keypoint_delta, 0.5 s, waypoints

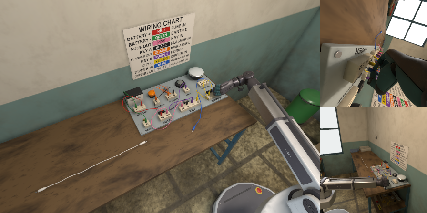R 336 776 803, -76 42 50, -54 4 -84, 0, tips 18 37 104, 19 57 104, 7 33 77, -8 29 70, -17 30 62. Base. Camera 841, -2 76 65, 100 3 0

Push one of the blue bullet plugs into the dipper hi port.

R505502497497494500497494500t501503498i500497499m500500501r500500498l501500502
